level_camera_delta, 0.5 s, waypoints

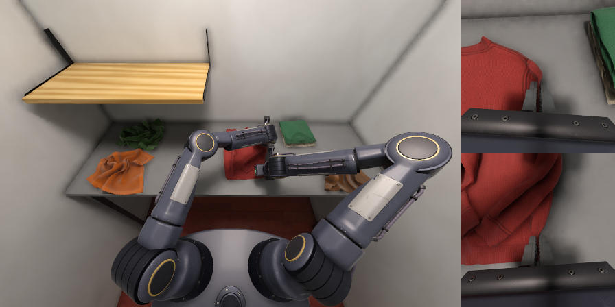R 158 652 395, -4 89 46, 100 0 9, 5. L 186 651 607, 11 80 59, 98 0 -18, 5. Base. Head 0 52. Camera 1469, 0 79 61, 100 0 0

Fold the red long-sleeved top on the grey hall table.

R498503500499500500502 L496503499499500500502 B500500500 E501499
